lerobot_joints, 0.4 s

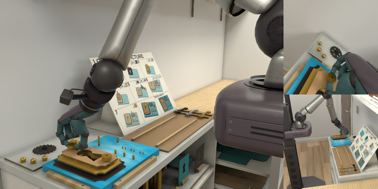R joints 7 53 26 113 46 -30 -45, 532 115 45, -1 2 -100, 100 -1 -1, 9, tips 16 29 107, 18 62 107, 7 45 63, -10 43 56, -22 42 51. Torso joints 791. Base. Camera 7 582 346, 53 -82 -22, -84 -55 0
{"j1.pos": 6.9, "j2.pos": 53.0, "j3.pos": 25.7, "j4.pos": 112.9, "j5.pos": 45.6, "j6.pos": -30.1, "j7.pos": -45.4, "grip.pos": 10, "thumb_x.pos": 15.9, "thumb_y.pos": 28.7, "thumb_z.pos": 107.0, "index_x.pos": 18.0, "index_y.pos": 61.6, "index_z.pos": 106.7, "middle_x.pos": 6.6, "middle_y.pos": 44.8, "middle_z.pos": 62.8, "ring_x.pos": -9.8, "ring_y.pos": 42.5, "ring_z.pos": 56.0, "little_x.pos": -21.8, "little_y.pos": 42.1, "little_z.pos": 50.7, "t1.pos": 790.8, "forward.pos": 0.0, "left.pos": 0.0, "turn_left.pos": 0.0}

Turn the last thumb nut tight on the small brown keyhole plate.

{"j1.pos": -7.0, "j2.pos": 59.0, "j3.pos": 27.2, "j4.pos": 95.2, "j5.pos": 104.5, "j6.pos": -63.1, "j7.pos": -33.6, "grip.pos": 0, "thumb_x.pos": 18.9, "thumb_y.pos": 34.6, "thumb_z.pos": 103.2, "index_x.pos": 18.4, "index_y.pos": 57.5, "index_z.pos": 105.3, "middle_x.pos": 6.6, "middle_y.pos": 44.8, "middle_z.pos": 62.7, "ring_x.pos": -10.0, "ring_y.pos": 42.1, "ring_z.pos": 55.9, "little_x.pos": -21.4, "little_y.pos": 42.1, "little_z.pos": 50.6, "t1.pos": 790.5, "forward.pos": 0.0, "left.pos": 0.1, "turn_left.pos": 0.0}
